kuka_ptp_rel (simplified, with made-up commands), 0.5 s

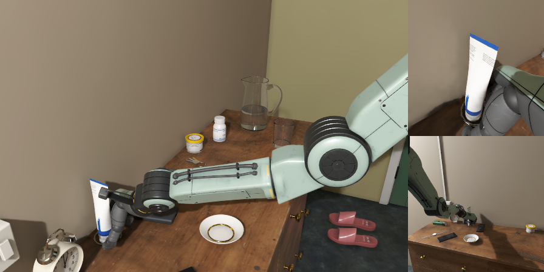R joints -12 32 43 -38 -40 98, 813 88 21, 41 28 -87, 57 -82 0, 45, tips 19 13 145, 19 100 147, 8 53 89, -13 48 80. Torso joints 764. Camera 309 627 612, 37 -83 -42, -91 -41 0

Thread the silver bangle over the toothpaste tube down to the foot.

PTP_REL {A1 1.32, A2 -7.71, A3 19.37, A4 7.37, A5 -9.01, A6 -10.65}
GRIP(52.4)
SET_thumb({thumb_x 1.8, thumb_y -2.8, thumb_z -0.2})
SET_index({index_x -0.4, index_y 5.1, index_z 0.4})
